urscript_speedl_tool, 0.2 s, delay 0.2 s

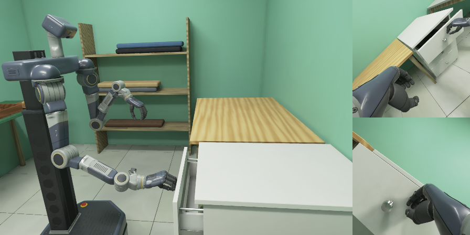R -38 636 944, 70 71 11, 70 -71 9, 6, tips 15 36 124, 21 58 126, 4 58 125, -12 58 121, -28 60 109. L -256 444 1414, 5 100 -1, -96 5 29, 31, tips 15 -24 124, 21 -70 125, 4 -70 125, -13 -71 122, -28 -73 109. Base. Camera 747, -1 30 95, 100 4 0

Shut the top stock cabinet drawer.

speedl(in_tool([-0.020, 0.052, 0.054, 0.00, 0.00, 0.00]), a=5) # right
rq_move(234) # right
set_thumb([0.000, 0.000, 0.000]) # right
set_index([0.000, 0.000, 0.000]) # right
set_middle([0.000, 0.000, 0.000]) # right
set_ring([0.000, 0.000, 0.000]) # right
set_little([0.000, 0.000, 0.000]) # right
speedl(in_tool([0.000, 0.000, 0.000, 0.00, 0.00, 0.00]), a=5) # left
rq_move(173) # left
set_thumb([0.000, 0.000, 0.000]) # left
set_index([0.000, 0.000, 0.000]) # left
set_middle([0.000, 0.000, 0.000]) # left
set_ring([0.000, 0.000, 0.000]) # left
set_little([0.000, 0.000, 0.000]) # left
set_base([0.000, 0.000, 0.00])
